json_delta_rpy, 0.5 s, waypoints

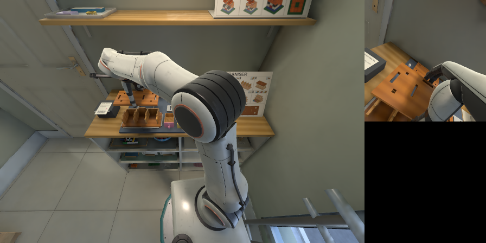R 625 345 194, 1 0 -100, 99 -11 1, 118, tips 21 -3 177, 34 136 178, 9 136 178, -14 61 79, -31 60 72. Base. Camera 18 149 655, 64 -8 -77, -12 -99 0

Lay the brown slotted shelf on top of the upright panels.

{"arm": {"position": {"x": -37.5, "y": 4.1, "z": -64.1}, "rotation": {"roll": -0.1, "pitch": 0.5, "yaw": 0.1}, "grip": 0.76, "thumb": {"thumb_x": 1.2, "thumb_y": 33.9, "thumb_z": 0.5}, "index": {"index_x": -1.0, "index_y": -16.3, "index_z": 1.3}, "middle": {"middle_x": -0.1, "middle_y": -16.2, "middle_z": -0.9}, "ring": {"ring_x": -0.2, "ring_y": 0.3, "ring_z": -0.4}, "little": {"little_x": 0.5, "little_y": 0.0, "little_z": 0.0}}, "base": {"forward": 0.5, "left": 0.1, "turn_left": 0.0}}
